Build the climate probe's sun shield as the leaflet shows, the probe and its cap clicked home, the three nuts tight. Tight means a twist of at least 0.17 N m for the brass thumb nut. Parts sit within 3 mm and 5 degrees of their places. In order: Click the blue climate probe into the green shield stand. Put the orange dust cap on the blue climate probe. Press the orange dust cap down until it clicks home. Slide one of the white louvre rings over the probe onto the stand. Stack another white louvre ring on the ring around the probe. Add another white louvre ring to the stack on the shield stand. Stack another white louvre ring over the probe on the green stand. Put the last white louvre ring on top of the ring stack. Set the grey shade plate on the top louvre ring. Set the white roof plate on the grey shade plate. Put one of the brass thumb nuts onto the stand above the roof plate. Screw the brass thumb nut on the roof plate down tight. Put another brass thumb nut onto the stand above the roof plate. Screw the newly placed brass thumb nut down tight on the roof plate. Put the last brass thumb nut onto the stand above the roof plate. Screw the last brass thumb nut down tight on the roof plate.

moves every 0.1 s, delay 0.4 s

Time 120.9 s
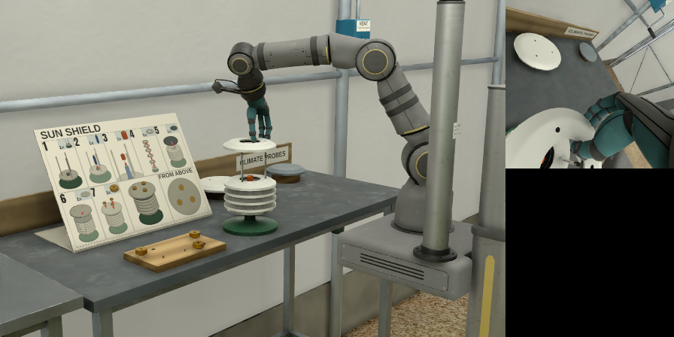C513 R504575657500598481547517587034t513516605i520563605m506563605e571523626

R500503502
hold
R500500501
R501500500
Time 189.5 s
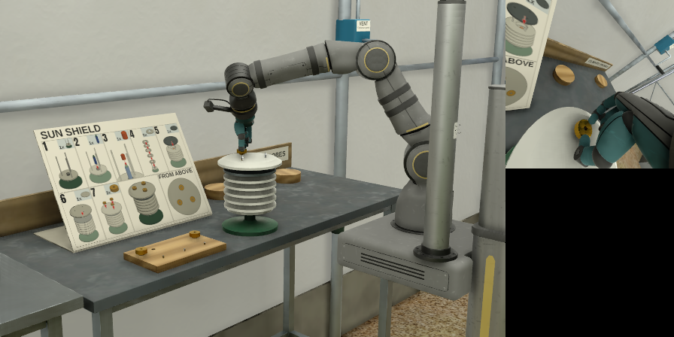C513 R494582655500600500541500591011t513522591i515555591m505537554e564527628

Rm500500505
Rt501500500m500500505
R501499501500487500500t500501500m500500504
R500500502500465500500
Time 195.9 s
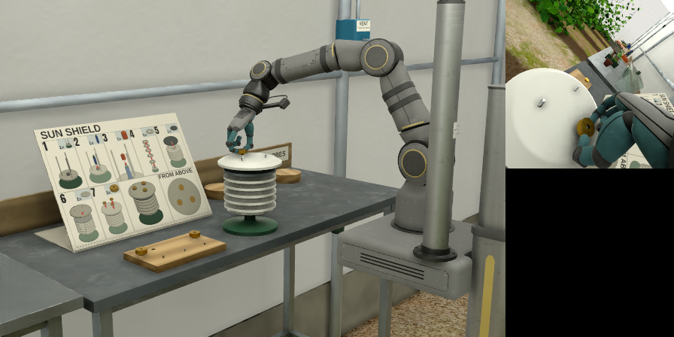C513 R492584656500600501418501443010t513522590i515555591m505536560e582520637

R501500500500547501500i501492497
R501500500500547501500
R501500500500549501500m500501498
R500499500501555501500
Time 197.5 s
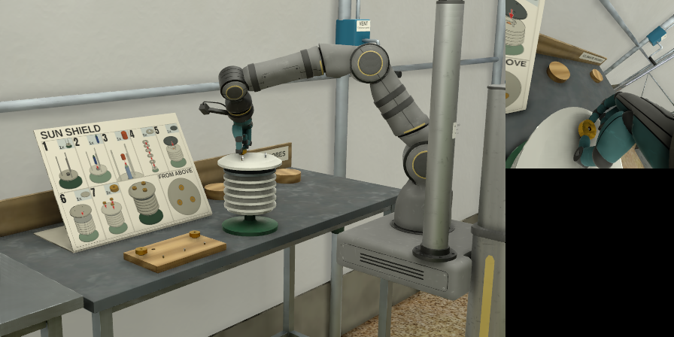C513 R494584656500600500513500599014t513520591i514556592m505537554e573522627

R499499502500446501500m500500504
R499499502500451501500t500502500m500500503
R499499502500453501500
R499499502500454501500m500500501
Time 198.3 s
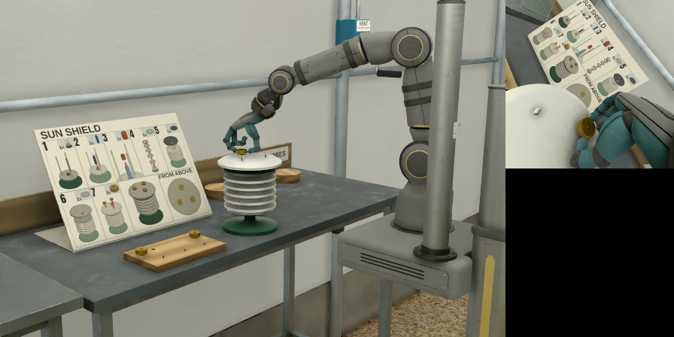C513 R494584656501600500403501526019t514517591i514561592m505537562e590516627

R499500499499433501500i501495500
R500500499500433501500i500495500
R500500500500442500500t500502500i500499500
R501501501500464499500t499499500i500498499
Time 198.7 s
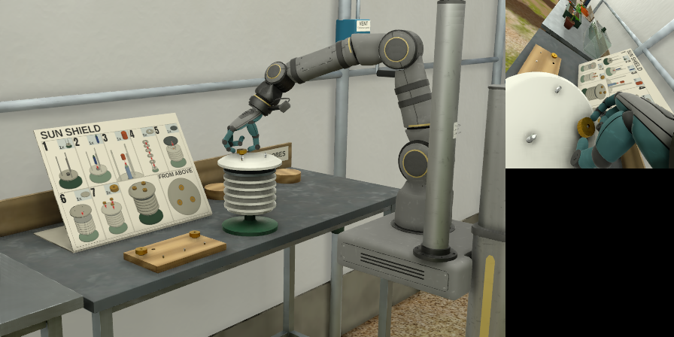C513 R493584656501600501415501447015t514520591i514558592m505537562e581520638

Rt500501498i501495497m500500498
R502500500500497500500t500503498i501493497m500500497
R502499501t500504498
Rm500500497
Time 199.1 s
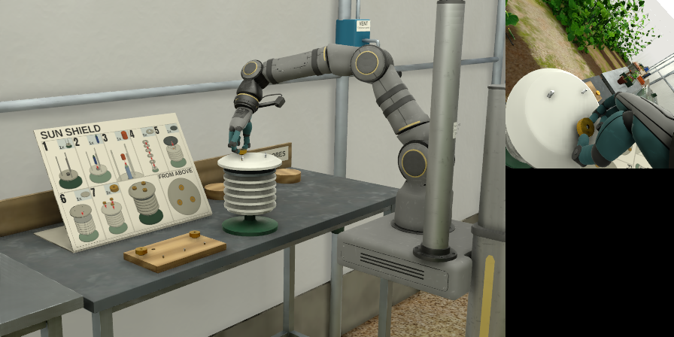C513 R492584656500600500471500404012t514522591i514556592m505537562e568531649

R502499502500509500500t501505499i502492497
R501499502500531500500m500500497
R501499502500552500500
R502499502500564500500i501492497m500500497
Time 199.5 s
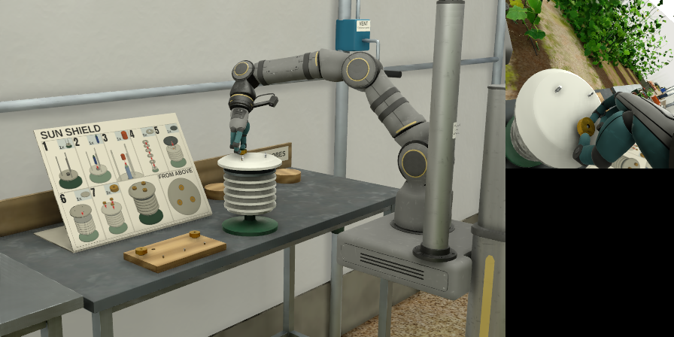C513 R492584655500600500474500403010t514523589i514555591m505537559e567532650

R503499502500567500500
R503499502500568501500
R503500501500566501500m500501498
R503500501500560501500
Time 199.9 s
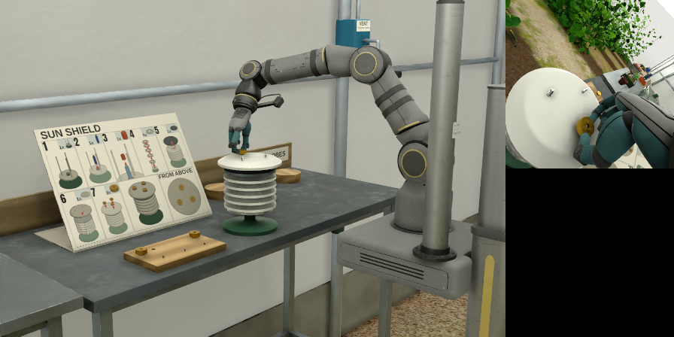C513 R492584656500600501438501422010t514523590i516555592m505537556e577523643

R502500500500553501500
R501500500500549501500
R501499499500548501500
R500499499500549501500
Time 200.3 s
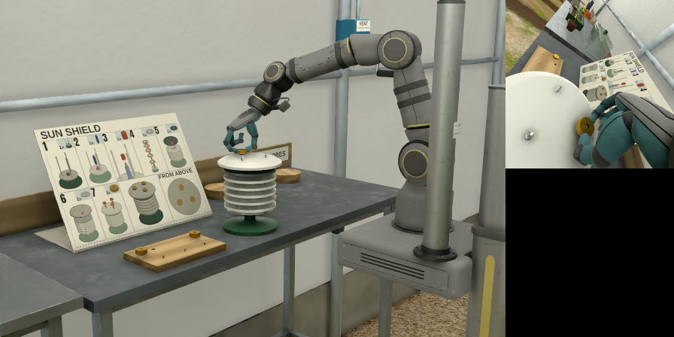C513 R493584657501600500400501501010t514523590i515554592m506538553e588517629

R500499499501553502500
R499499499501560502500
R499499500501565502500
R499499500501567501500i501494497
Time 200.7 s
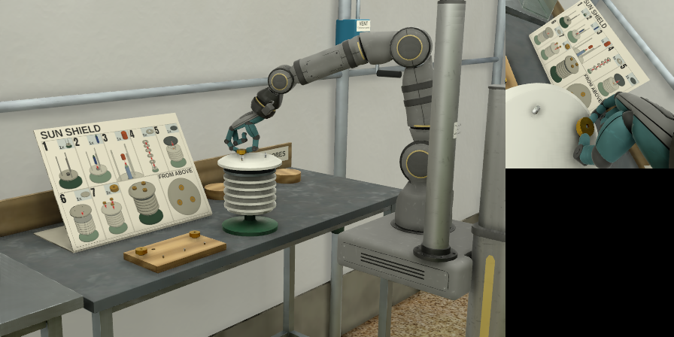C513 R494584656502600499418502558010t513523590i515554592m506538553e590516626

R499500500501567501500t501503499i500497499
R498500500501566501500t501500500i500501500
R499500501501534501500t501499500i500502500
R499500503501489500500t501498500i500502500
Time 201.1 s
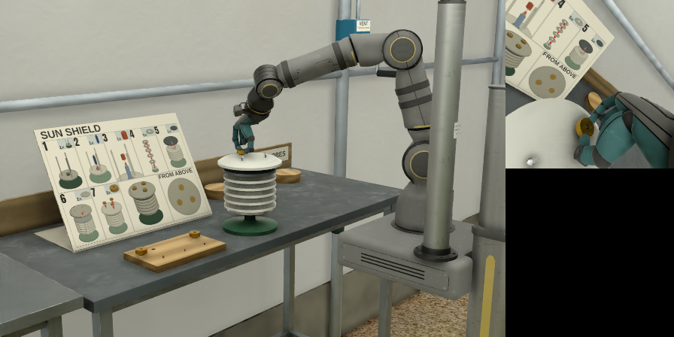C513 R494584656501600499471501596011t513522591i515554592m506538553e578520627

R500499503500452500500t501497499i500502499
R501499503500437500500t501496500i500503500
R501499502500434500500t500495500i499505500m500499504
R500500502500434501500t500496499m500500505
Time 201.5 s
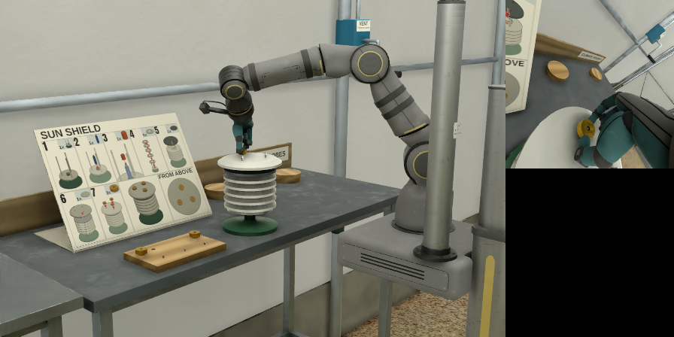C513 R494584655500600500526500597013t512521591i515556592m506538553e567525627

R500499501499438501500t500499499m500500506
R499499502499445501500t501501500m500500505
R499498502500450501500m500499504
R499499502500452501500t500501500m500499503
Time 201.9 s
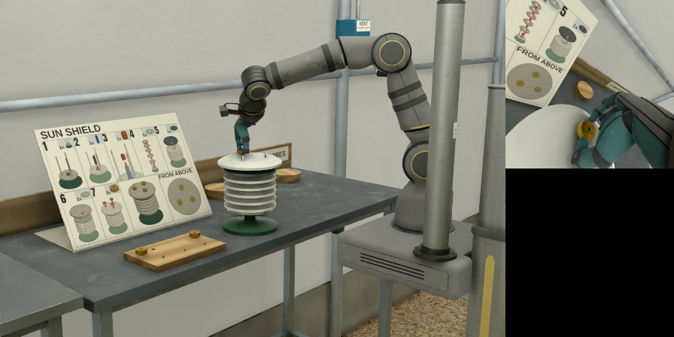C513 R494584656501600500458500591020t513516591i514560592m506537555e585517626

R499499502500452501500t500501500m500500502
R498499501500451501500
R498499500500445501500
R498499500500439501500t500503500i500496500
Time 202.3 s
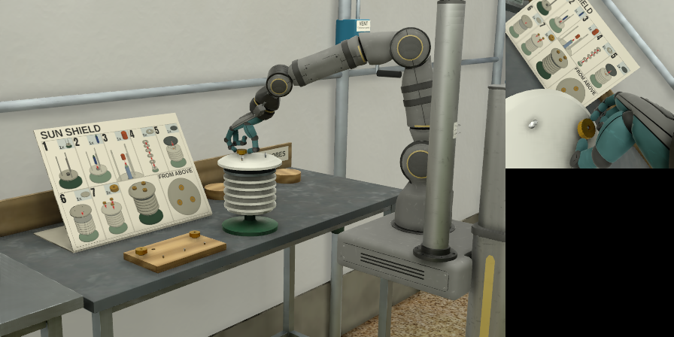C513 R494584656501600500407501536020t514516591i514561592m505536561e591516626

R498500500499434500500t501505500i501495500
R498500500499433500500i501495500
R499500499499433500500i500495500
R501500500500444500500t500501500i500495500
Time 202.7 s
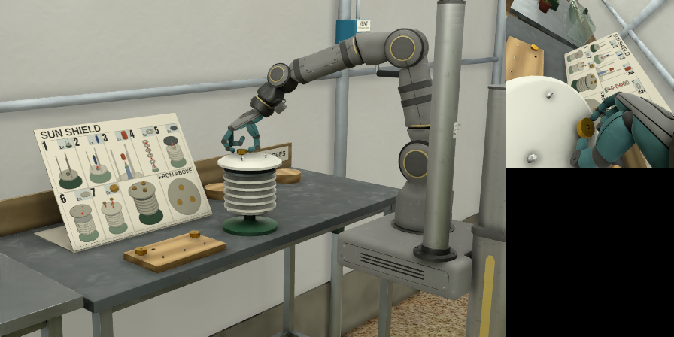C513 R493584656501600501402501480019t514517591i514561592m505537562e585518634

R501500500500485500500t499498499i500499499
R502500501500528500500t500500499i501497498m500500499
R503499502500557500500t500504498i501495497m500500497
R503499503500566500500t500506498i501494497
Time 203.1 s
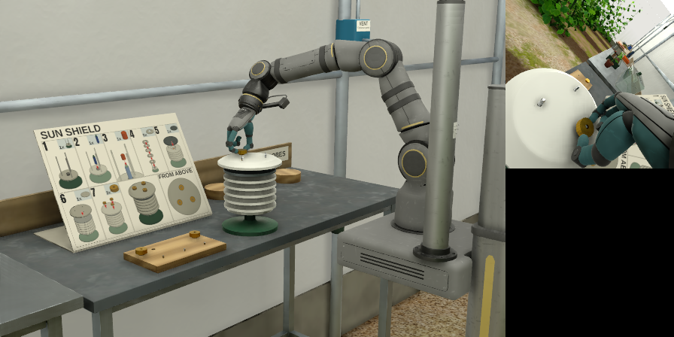C513 R492584656500600500456500410012t515521591i514556592m505537562e571529648

R502499503500568500500m500500497
R503499502500566501500t501506499i501493498m500500497
R503499501500559501500
R502500501500552501500m500500497
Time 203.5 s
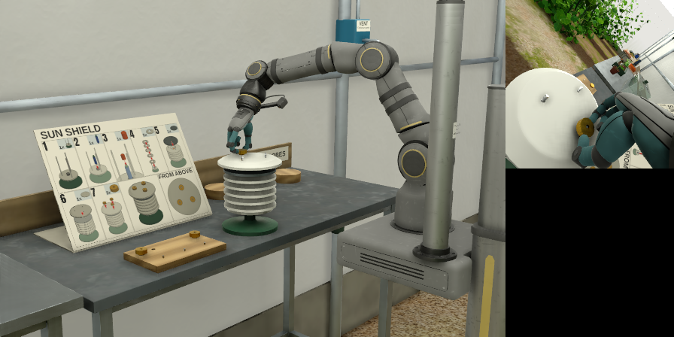C513 R492584656501600500419501441011t514522590i515554591m506537560e580521640

R501500500500548501500t501505498i501492497
R501500499500547501500
R501500499500547501500m500500498
R500500499501551500500
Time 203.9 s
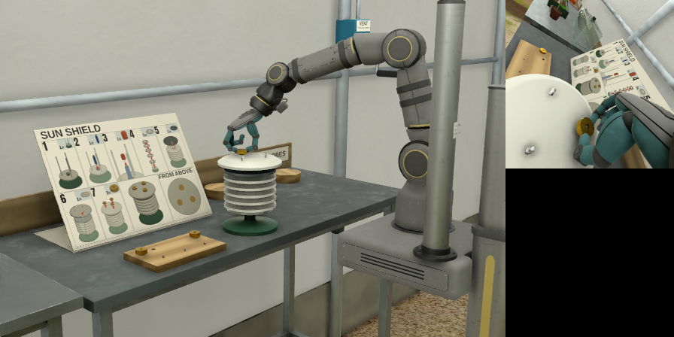C513 R493584656501600500401501513010t514523590i515554591m506537557e590517628

R500500500501557500500
R499500500501563500500i501493497m500501498
R499500500501566501500
R499500500501567501500t501503499i501496499m500500499
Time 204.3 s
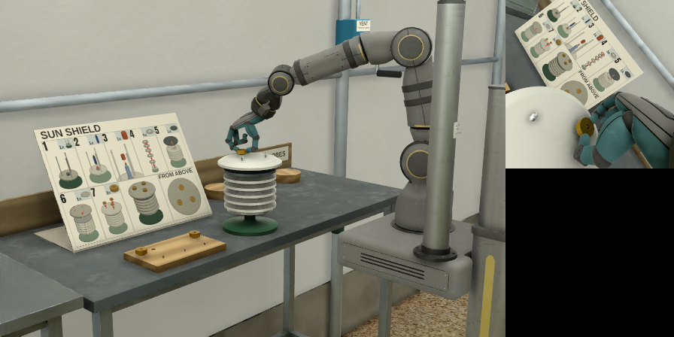C513 R494584656500600499420501561010t513523590i515554591m506537555e589516626

R499500500501568500500t501500500i500499500m500499501
R499500501501546500500t501499500i500501500
R499500502501503499500t501498499i500502499
R500500503500461500500t501498499i500502499
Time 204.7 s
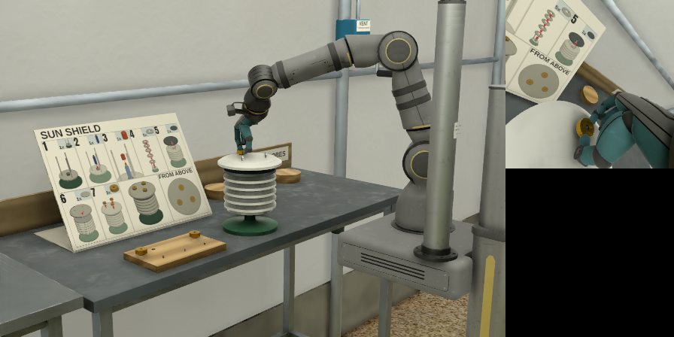C513 R494584656500600499496501600011t512522591i515554591m506538553e575521627

R500499503500440500500t501497500i500503500
R500499503500434500500t500495500i499505500m500500503
R500499502500433500500m500500505
R500500502500436500500t500498499m500500505
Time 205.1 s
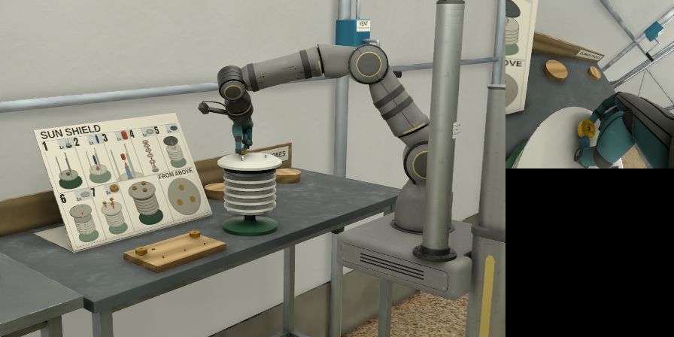C513 R494584656500600500515500599014t513520591i515556591m506537554e570523627

R500499501500443501500t501501500m500500505
R499499501500449501500i500501500m500500504
R499499502500452501500
R499499502500453500500
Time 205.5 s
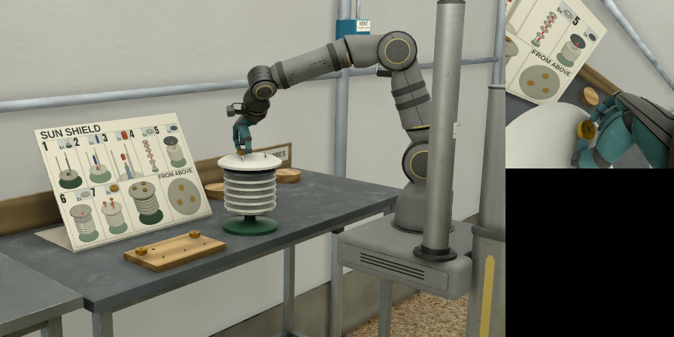C513 R494584656501600500437501578020t513515590i514561591m506536558e587517626

R498499502500454500500
R498499501500449500500
R498499500500441501500t500501500i500499500
R498499499499435501500t501505500i501495501
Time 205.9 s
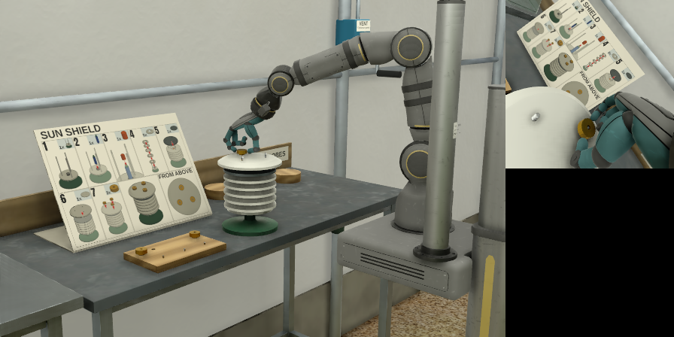C513 R494584656501600500404501527020t514517591i514562591m506536562e590516627

R498500499499433501500
R499500499499433500500i500495500
R500500500500435500500t500502500i500494500
R500500500500467500500t499497500i500494500
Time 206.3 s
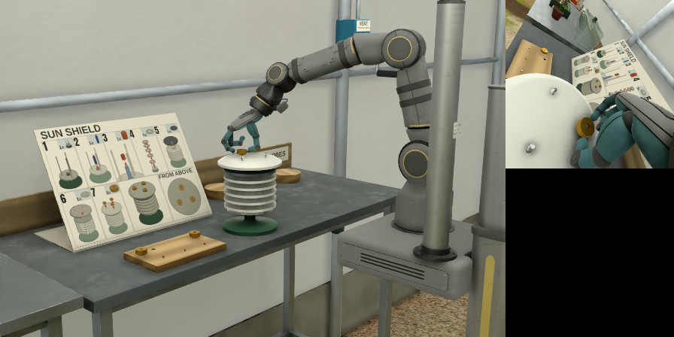C513 R493584656500600501409501458018t514518591i514560591m506536562e583519636

R501501501500512500500t499499499i500498499
R503500502500549500500t500502498i501497497m500500499
R504499503500564500500t500506498i501495496m500500497
R503499503500568500500
